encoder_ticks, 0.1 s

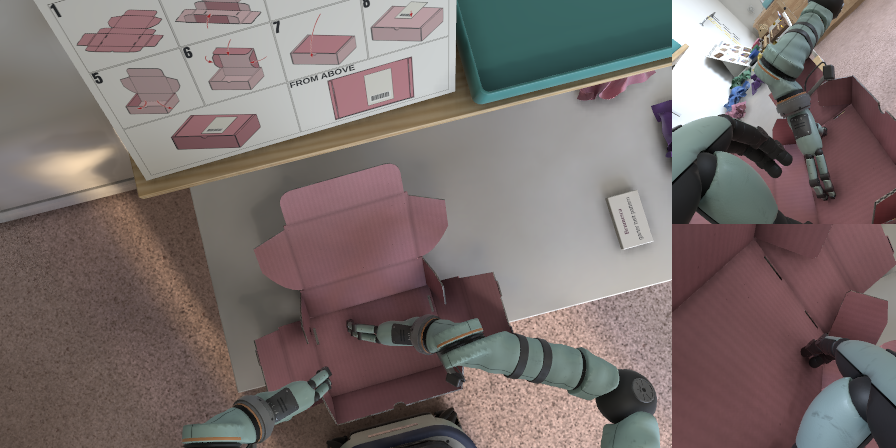R joints 65 39 -48 100 83 -72 1, 551 -25 -3, 20 -3 -98, 22 98 2, 81, tips 13 -31 89, 18 110 90, 3 111 91. L joints 66 63 -24 112 125 -88 9, 503 137 181, 3 -13 -99, -26 96 -14, 52, tips 13 -6 104, 18 -72 105, 4 -70 105. Torso joints 131. Base. Camera 647 51 1184, 9 -2 -100, -25 -97 0
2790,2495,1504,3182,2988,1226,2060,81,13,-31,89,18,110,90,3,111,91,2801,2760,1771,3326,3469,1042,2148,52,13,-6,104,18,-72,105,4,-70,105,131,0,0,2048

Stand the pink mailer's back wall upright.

2789,2491,1498,3173,2985,1224,2061,81,15,-29,91,19,108,91,4,106,95,2802,2759,1771,3324,3469,1042,2147,38,13,-13,104,18,-64,105,4,-63,105,130,0,0,2048
